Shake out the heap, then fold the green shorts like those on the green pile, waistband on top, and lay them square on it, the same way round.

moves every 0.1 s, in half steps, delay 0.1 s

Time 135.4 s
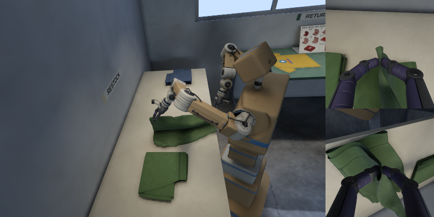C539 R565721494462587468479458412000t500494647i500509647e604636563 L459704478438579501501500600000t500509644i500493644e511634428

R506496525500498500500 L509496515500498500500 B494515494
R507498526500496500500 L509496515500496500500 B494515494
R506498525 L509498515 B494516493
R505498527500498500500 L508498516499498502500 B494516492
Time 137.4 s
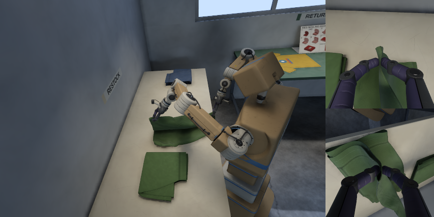C539 R565721494462587468479458412000t500494647i500509647e631643550 L459704477438579500501500600000t500509644i500493644e512638427

R503498510 L503498505 B497507497
R501496508 L505498504 B498506497
R502496507 L503496500 B498505497
R502498504 L502498501 B498504498
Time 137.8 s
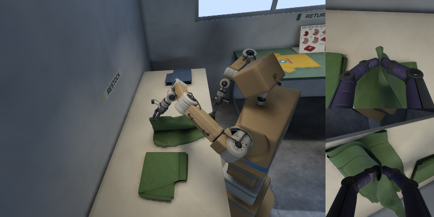C539 R564721494462587468479458412000t500494647i500509647e633644547 L459704477438579500501500600000t500509644i500493644e513639427

R502498501 L503498500502498501500 B499503499
R502498501500498500500
L501498496500500500500
hold
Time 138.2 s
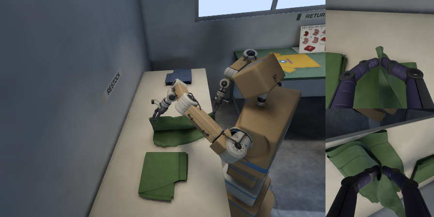C539 R564722494462587467479458412000t500494647i500509647e634644546 L459704477438578500501500600000t500509644i500493644e513640426

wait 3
R501496498
hold
hold
R499498494503498500500 L501500493
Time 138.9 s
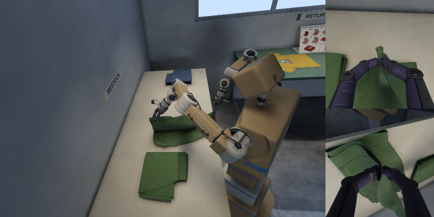C539 R565721494462587467479458412000t500494647i500509647e635644546 L459704477438579500501500600000t500509644i500493644e513640426

R500498490507494501500 L501502488503500500500
R500500487513490503500 L501504483506500499500e485490480
R501504483519488505500 L497508478507500498500e480488474
R500506480523484506500 L498512473510500497500e476486469
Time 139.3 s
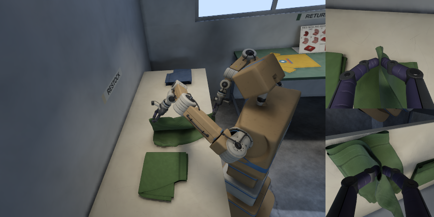C539 R564722493463588471485464408000t500494647i500509647e632643545 L459705475438579502501498600000t500509644i500493644e511638424

R500506480526482505500 L499516472511498496500e474486465
R500508477528480507500 L501518470511498496500e472494465
R502510478526480505500 L499520472511500496500e470502467
R500512480525482504500 L499522472511500496500
